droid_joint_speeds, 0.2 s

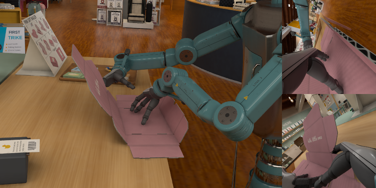R joints 62 13 -7 28 85 -84 -9, 607 -132 851, -44 85 -28, 89 41 -18, 96, tips 15 -12 123, 21 107 123, 4 106 125. L joints 46 15 -57 100 24 -61 -21, 525 -22 794, 48 10 -87, -26 97 -3, 96, tips 16 11 123, 22 -106 124, 4 -106 125. Torso joints 246. Base. Camera 578 1314 1310, -4 -95 -31, -100 2 6

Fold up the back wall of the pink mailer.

[-0.23, 0.10, 0.04, 0.35, 0.11, -0.41, -0.32, 0.00, 0.000, 0.000, 0.000, 0.000, 0.000, 0.000, 0.000, 0.000, 0.000, 0.00, 0.00, 0.00, 0.00, 0.00, 0.00, 0.00, 0.07, 0.000, 0.000, 0.000, 0.000, 0.000, 0.000, 0.000, 0.000, 0.000, 0.000, 0.000, 0.000, 0.00]
